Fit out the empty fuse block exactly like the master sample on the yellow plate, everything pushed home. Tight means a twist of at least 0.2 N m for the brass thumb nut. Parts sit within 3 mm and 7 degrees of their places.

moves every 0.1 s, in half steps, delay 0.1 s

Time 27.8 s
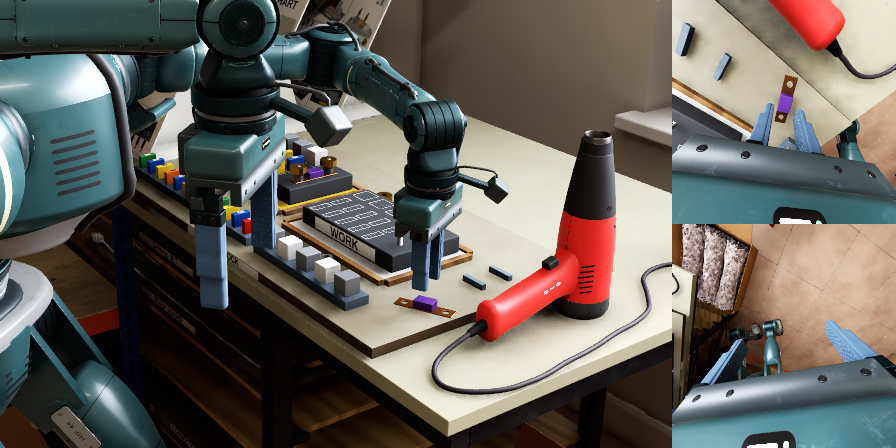C523 R481601461501600500474500403110e408546444 L533665583501600501453501412029e499606649

L500510500
hold
hold
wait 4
L501506497
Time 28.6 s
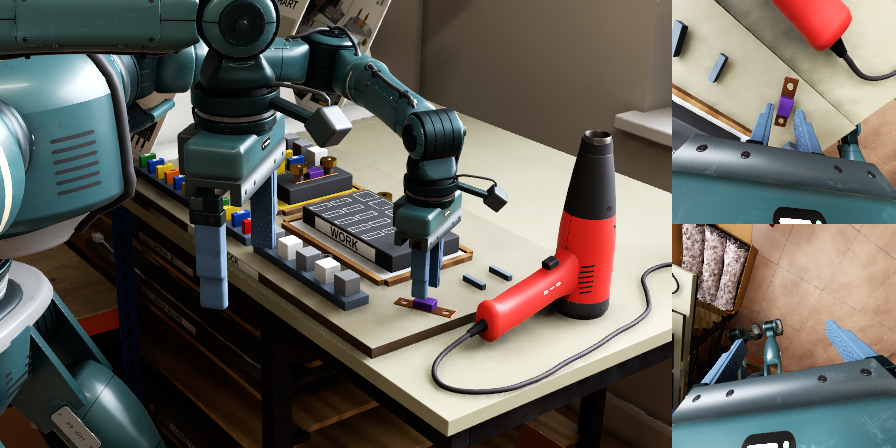C523 R481601461501600500474500403110e408546444 L533667583501600500453501412029e499607649

L501512497
L499520498
L499522498
L500516500
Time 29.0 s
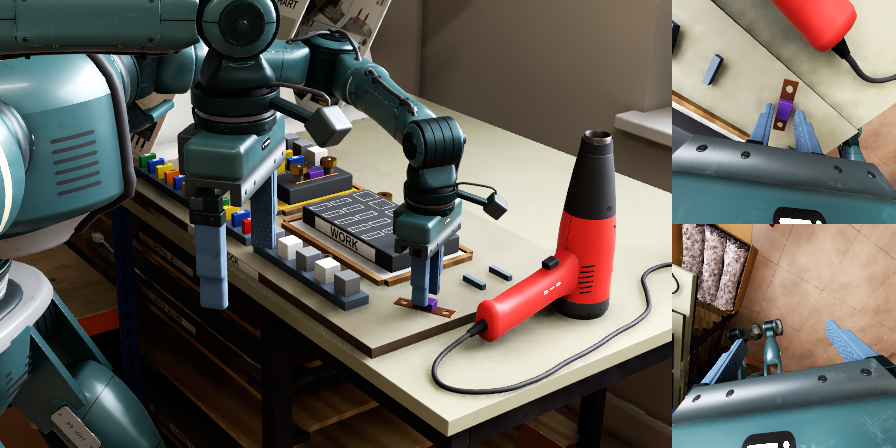C523 R481601461501600500474500403110e408546444 L533670583501600501453501412029e499608648

L500510500
hold
hold
L500500500498500501471
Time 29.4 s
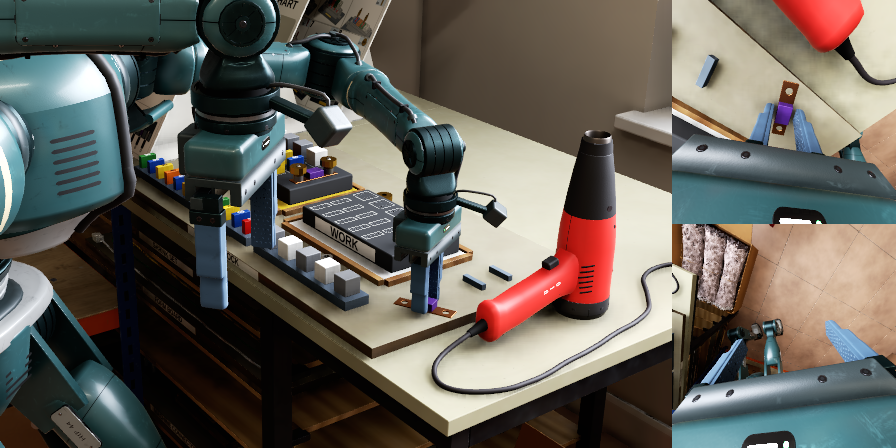C523 R481601461501600500474500403110e408546444 L533672582501600501453501412029e499609648

hold
hold
hold
hold
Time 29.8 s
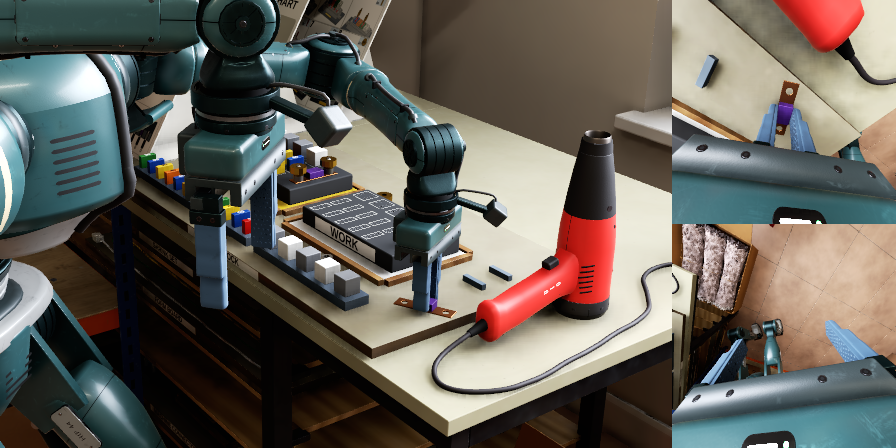C523 R481601461501600500474500403110e408546444 L533672582500600500453500412018e499609648

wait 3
L500484500
L501466502
L500440511
L502422521502498499500
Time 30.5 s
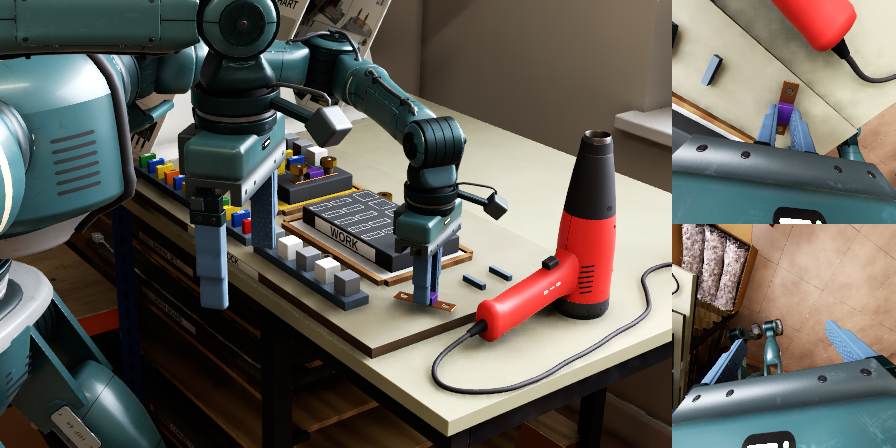C523 R481601461501600500474500403110e408546444 L533666583500600500453500412018e499606650

L500432532503490501500
L499450537501482502500
L500472532500472500500
L499484526500466500500e489488517
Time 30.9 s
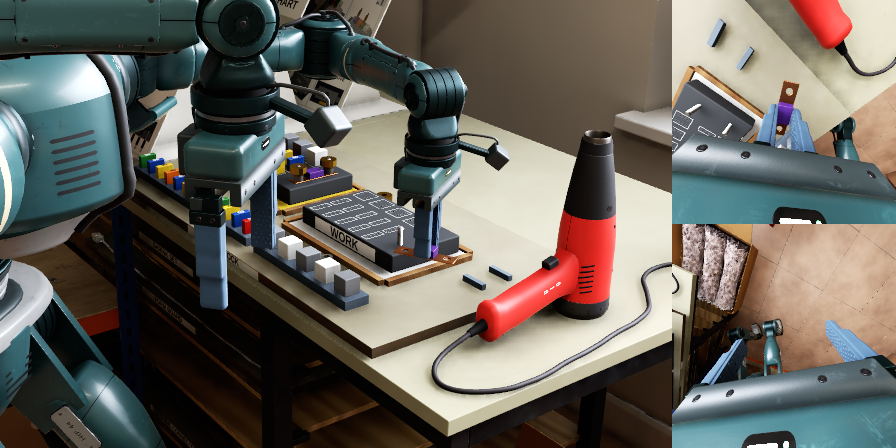C523 R481601461501600500474500403110e408546444 L533654589500600500459500409018e497603654

L501490525500464500500e486488520
L501492530500464500500
L500496532500464500500
L500496534500464500500
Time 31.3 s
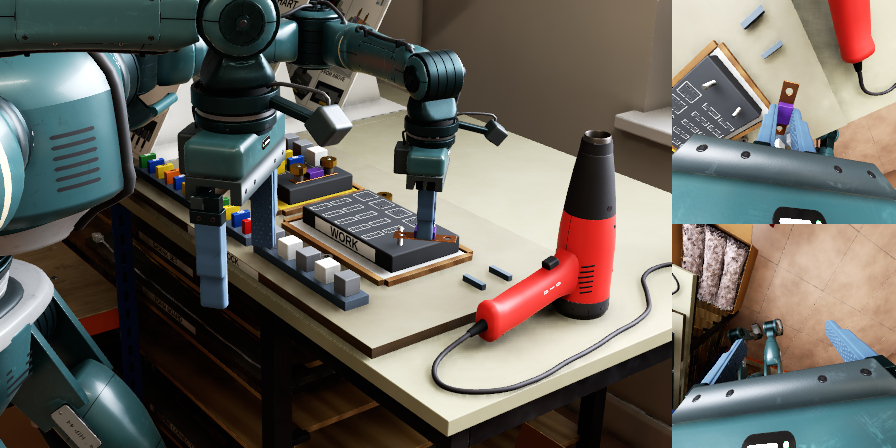C523 R481601461501600500474500403110e408545444 L533651595500600500485500401018e494600658

L499496537500464500500
L499498541500462500500
L499500543502464499500
L499500543502464499500
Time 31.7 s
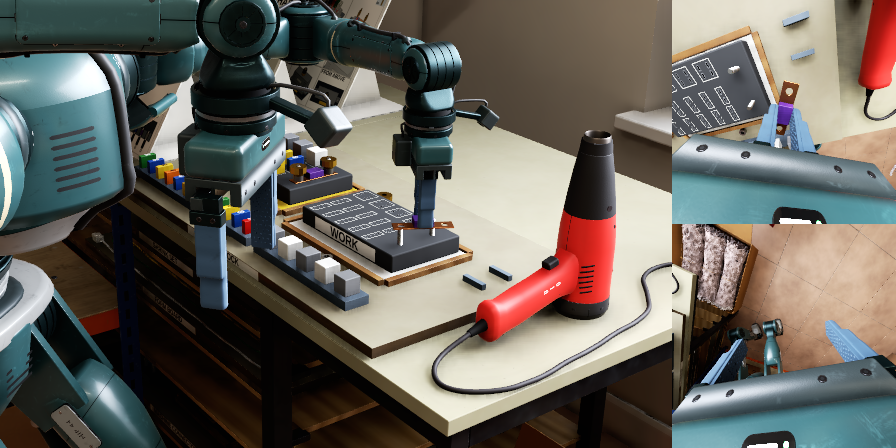C523 R481601461501600500474500403110e408545444 L533650604500600500514500401018e489600664

L499500541500464500500
L499502541500464500500
L499502537500464500500
L499502530500468500500
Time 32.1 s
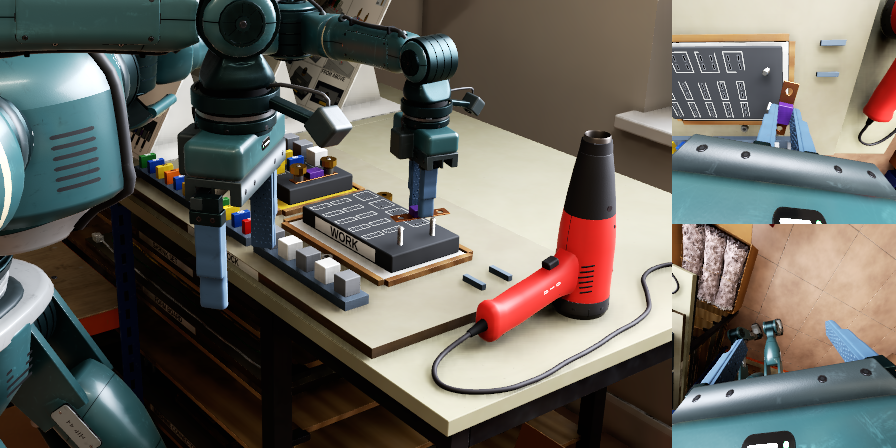C523 R481601461501600500474500403110e408545444 L533650613500600500541500409018e484600669

L499510526500476500500
L500520523500484500500
L501526515
L500522506
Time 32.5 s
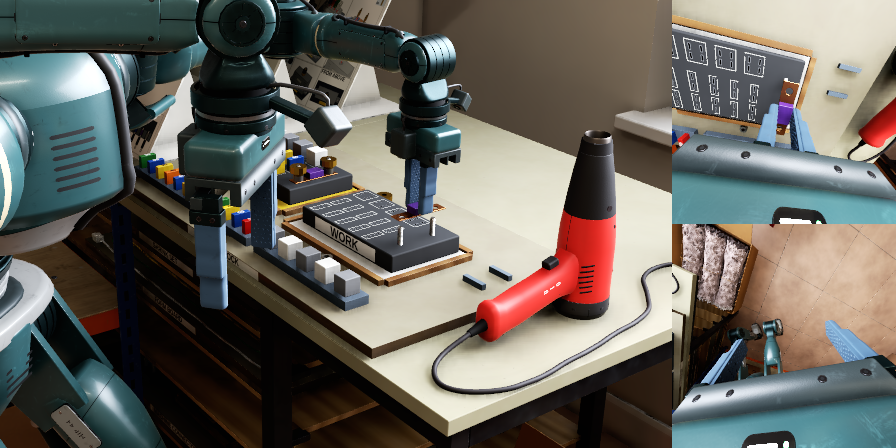C523 R481601461501600500474500403110e408545444 L532653619500600500558500418018e480601672

L500512500
hold
hold
hold
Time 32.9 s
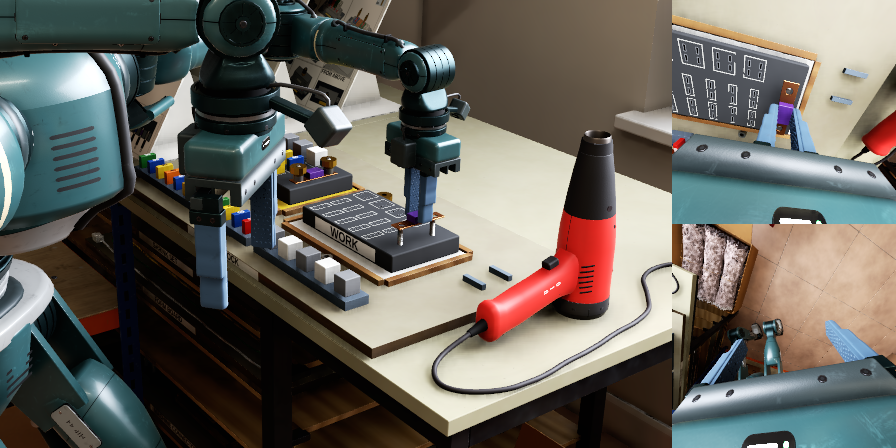C523 R481601461501600500474500403110e408545444 L533656620500600500558500418018e480601672

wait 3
L498498501
L497496499
L497496499500498500500
L498500501
L500506500
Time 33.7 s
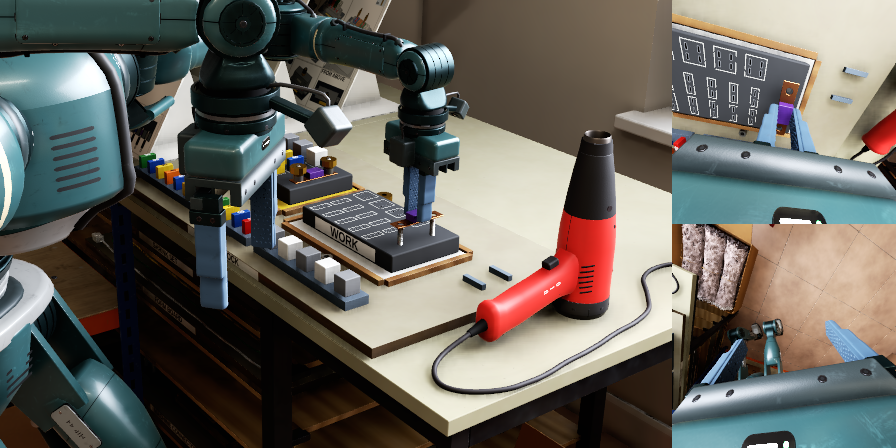C523 R481601461501600500474500403110e408545444 L532655620500600500558500419018e480601672

L500510500
L500510500
L500510500
L500508500
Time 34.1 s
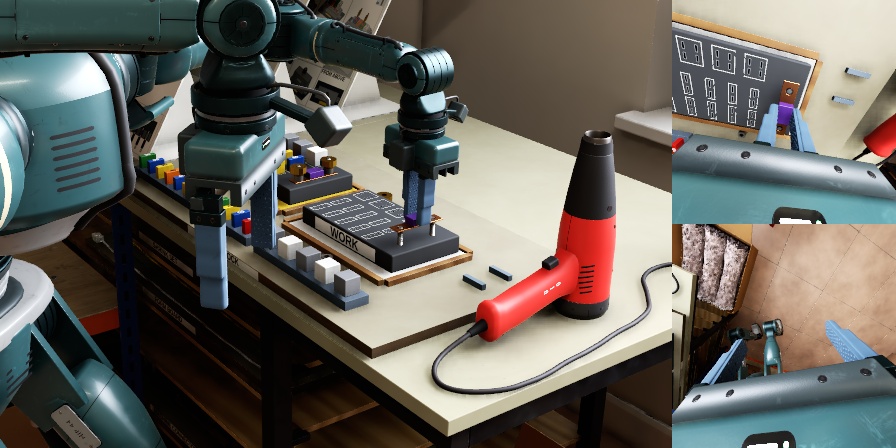C523 R481601461501600500474500403110e408545444 L532657620500600500558500419018e480602672

L500508500
L500510500
L500510500
L500510500
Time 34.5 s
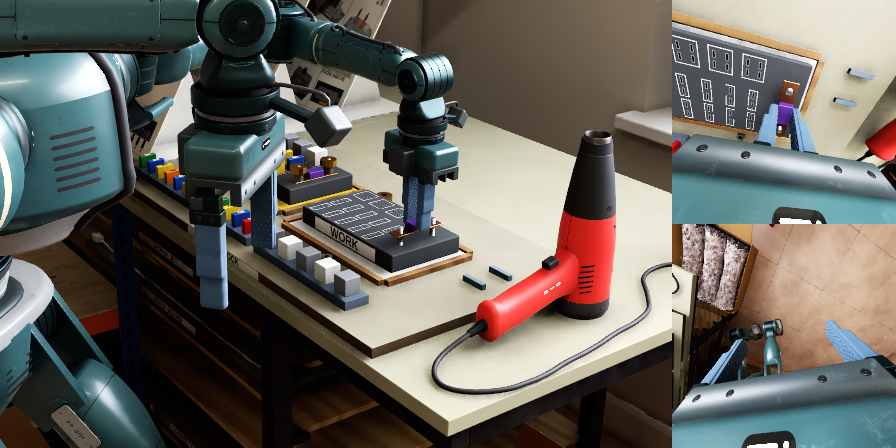C523 R481601461501600500474500403110e408545444 L532659620500600500558500419018e480602672

L500510500
L500510500
L500510500
L500510500
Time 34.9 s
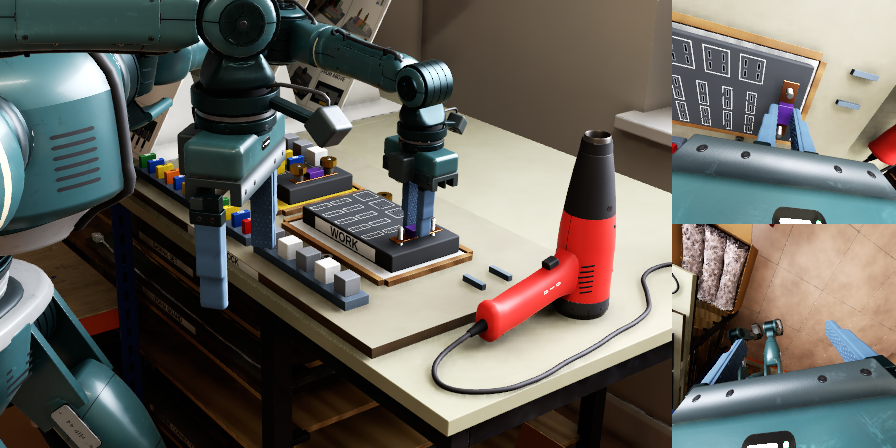C523 R481601461501600500474500403110e408545444 L532662620500600500558500419018e480603672

L500510500
L500506500
hold
hold
L500504500500500500510
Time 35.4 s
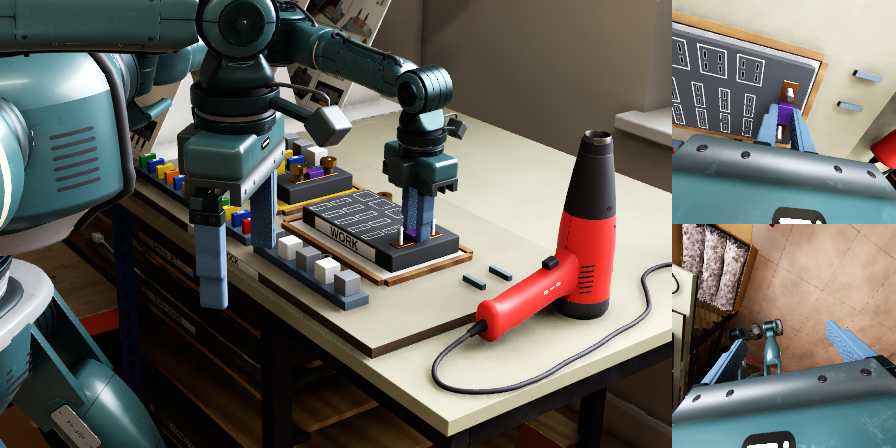C523 R481601461501600500474500403110e408545444 L532663620500600500558500419018e480603672

L500504500500500500506
hold
hold
L500490500
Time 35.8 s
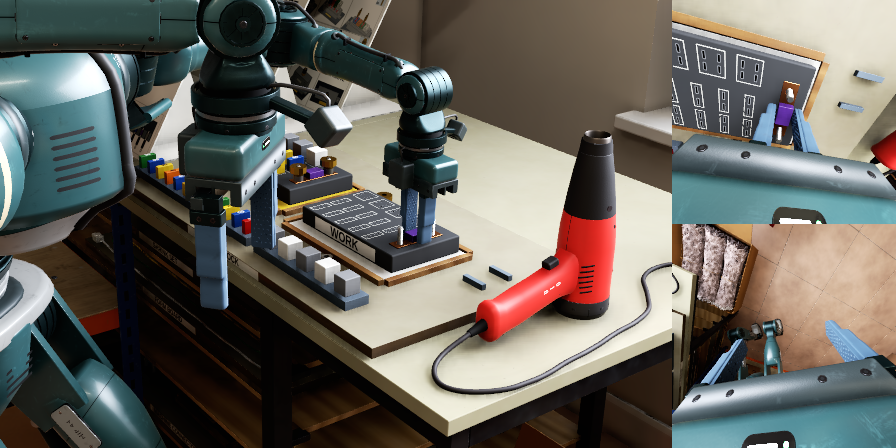C523 R481601461501600500474500403110e408545444 L532663620500600500558500419024e480603672

L500476500
L498454507
L496426517
L488422537500500500503
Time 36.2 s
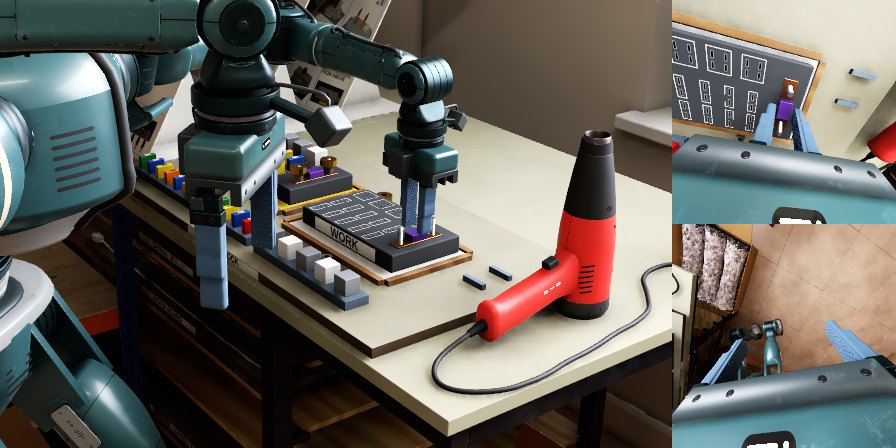C523 R481601461501600500474500403110e408545444 L532656621500600500558500419024e479601673

L477442567
L471468591
L466486601
L465498604
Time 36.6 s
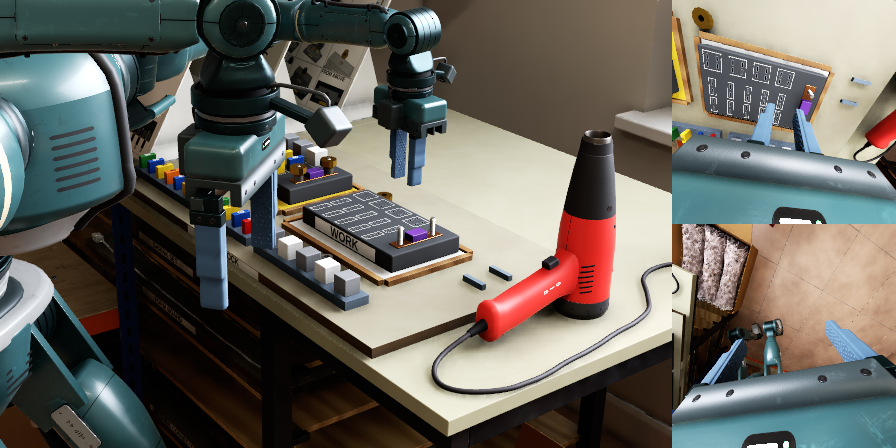C523 R481601461501600500474500403110e408545444 L527645637501600500558500419027e465597682

L467502603
L465500604e427494526
L464500602e431498520
L467500603e436498516
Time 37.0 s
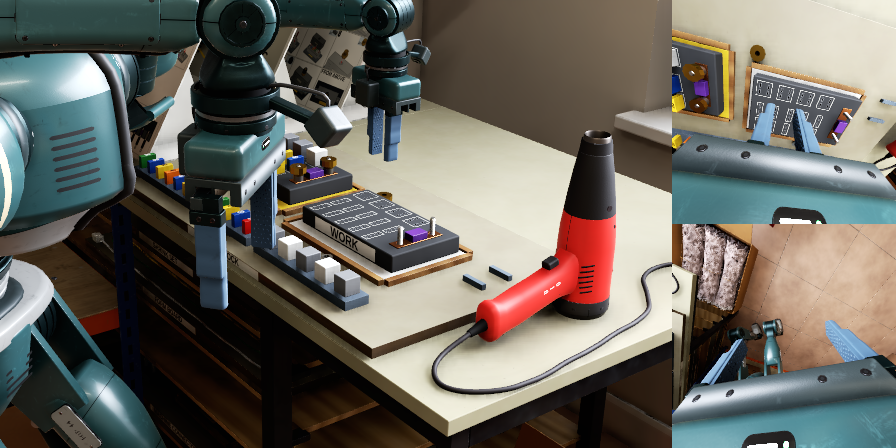C523 R481602461501600500474500403110e408546444 L519645660500600500558500419027e448596688

L467500603500500500500e442496510
L466502601
L466502601
L467500603
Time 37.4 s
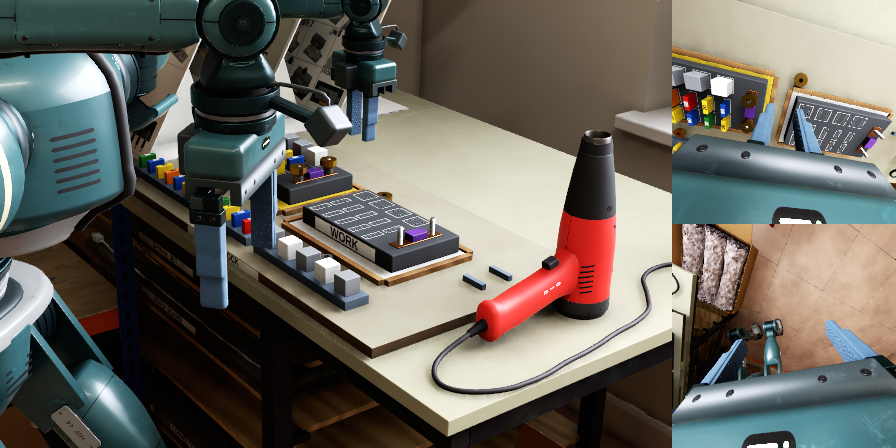C523 R481601461501600500474500403110e408546444 L512645680500600500558500419027e438595689

L465498604500500500500
L466500601
L466500601e490504502
L465500604
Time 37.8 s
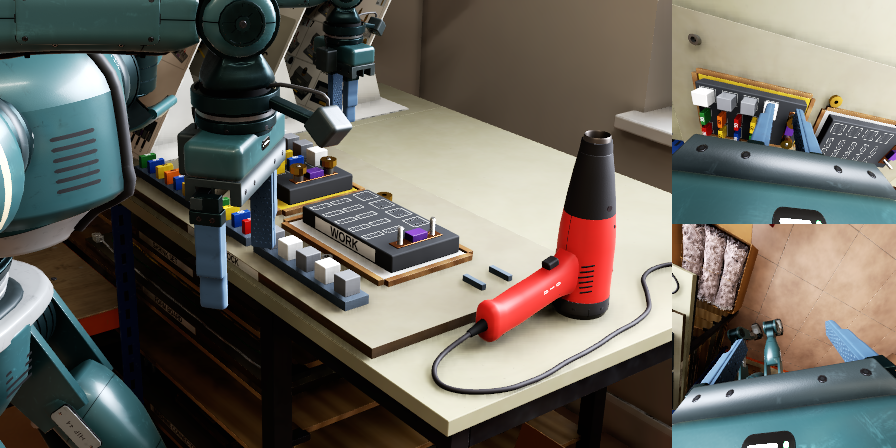C523 R481601461501600500474500403110e408546444 L503645705500600500558500419027e430594690

L469500602
L467506603
L468516600
L471536591
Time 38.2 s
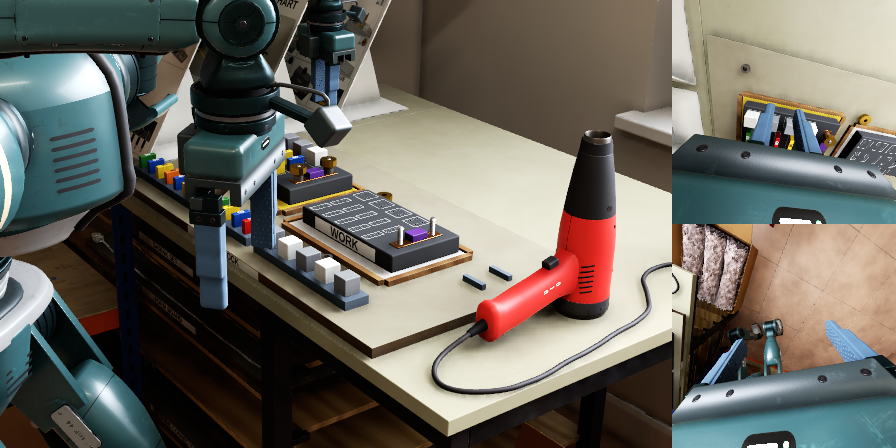C523 R481601461501600500474500403110e408546444 L496645725500600500558499419027e431594690

L479560573
L486570548
L493568526
L498554511
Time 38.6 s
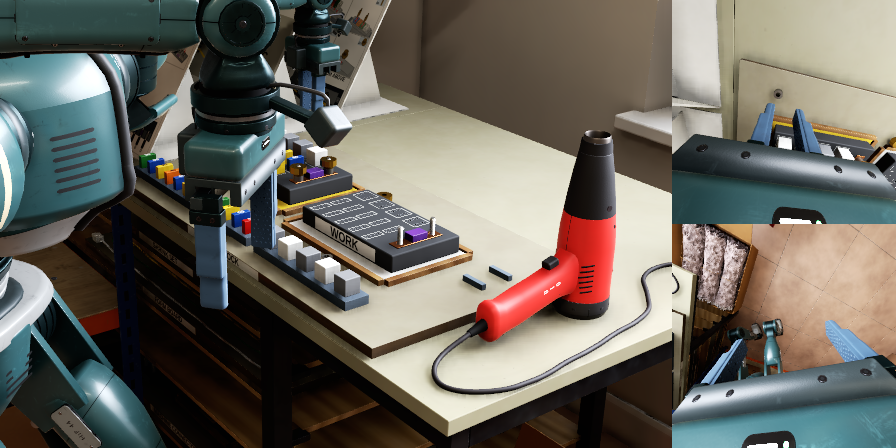C523 R481601461501600500474500403110e408546444 L491659742500600500558500419027e440596689

L501536504
L502520499
hold
hold
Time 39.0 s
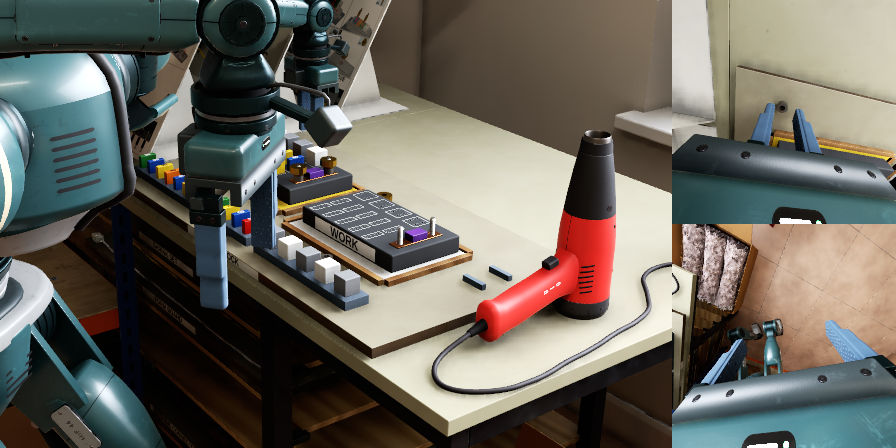C523 R481601461501600500474500403110e408546444 L491666743500600500558500419027e441597689

hold
hold
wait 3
L496508500
L493516498
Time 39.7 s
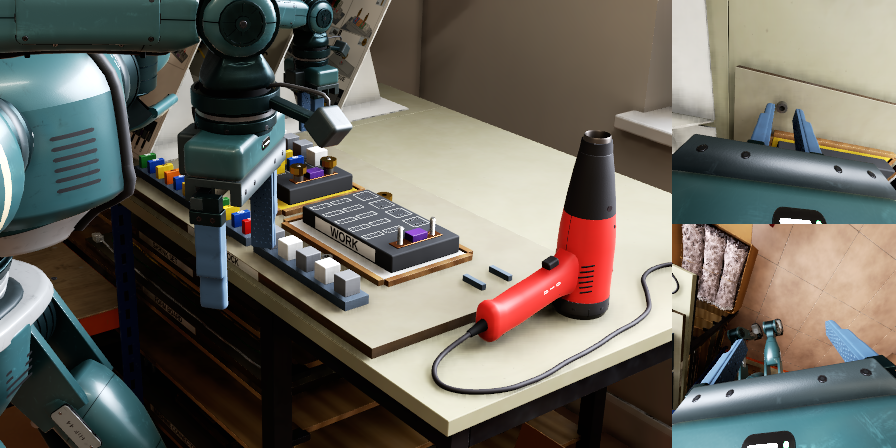C523 R481601461501600500474500403110e408546444 L490667743500600500558500419027e441597689

L493520498
L497522499
L500518500
L503512501
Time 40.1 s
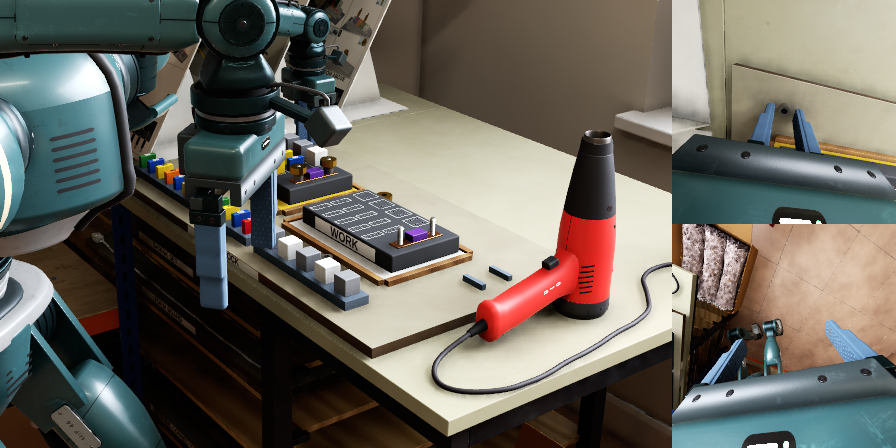C523 R481601461501600500474500403110e408546444 L489671743500600500558500419027e441597689

hold
L500502500
hold
L500500500500500500473
hold
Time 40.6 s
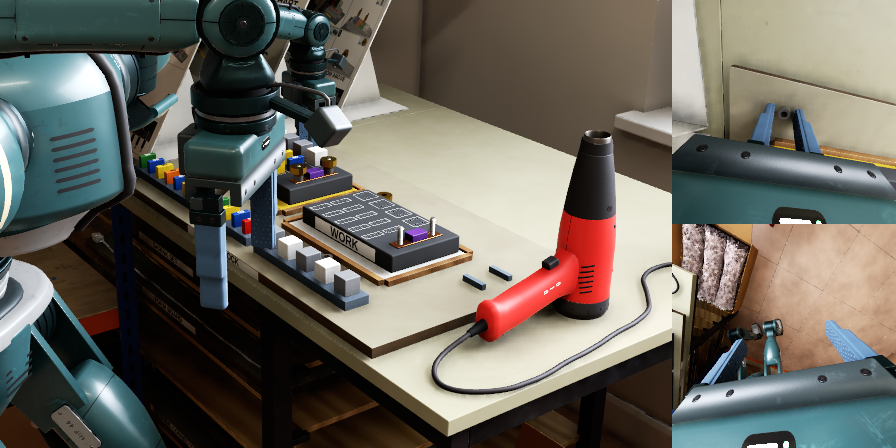C523 R481601461501600500474500403110e408546444 L490672743500600500558500419023e441598689

hold
hold
hold
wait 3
L500484500
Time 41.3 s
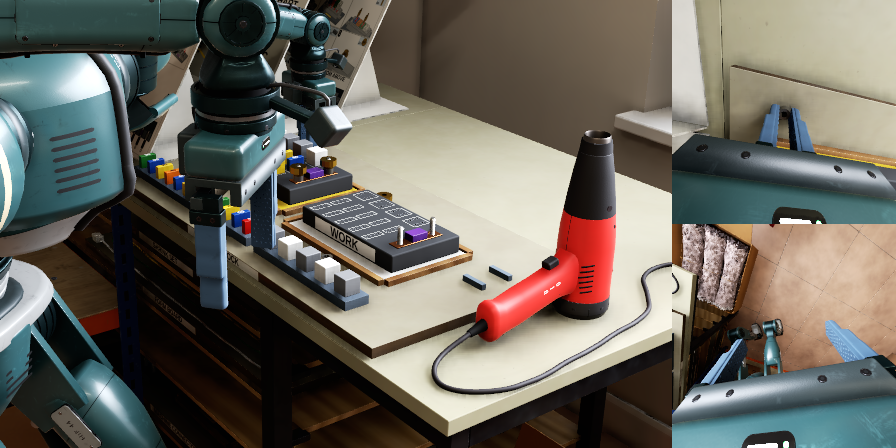C523 R481601461501600500474500403110e408546444 L490672743500600500558500419015e442598689

L501466497
L504440488e473496502
L510420475
L517422450
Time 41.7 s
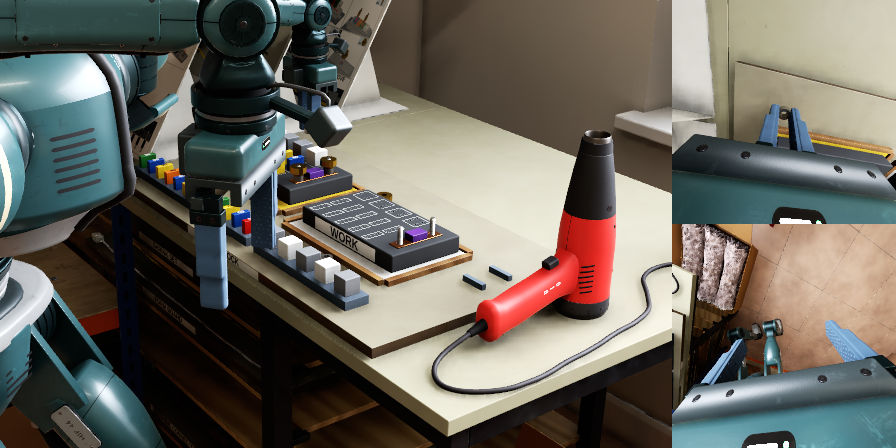C523 R481602461501600500474500403110e408546444 L490662741500600500558500419015e438597689

L528438427
L536464411
L541484401
L542496398
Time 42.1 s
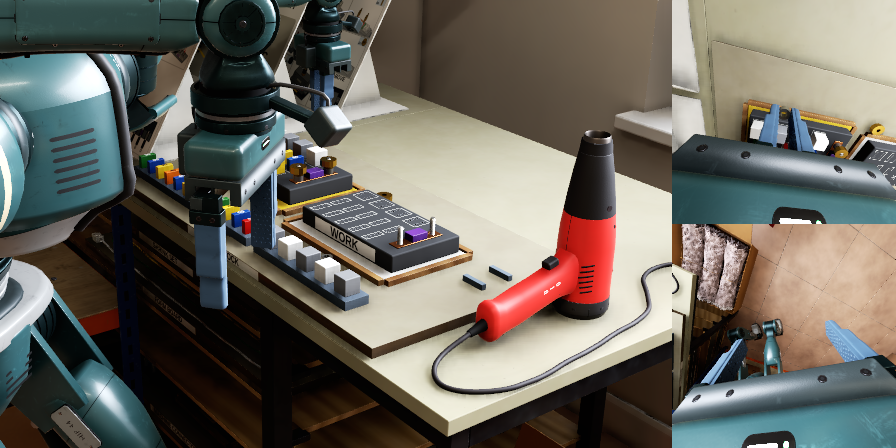C523 R481601461501600500474500403110e408546444 L498650722500600501558501419015e431594690

L541500396
L542500394
L541500396
L541502396
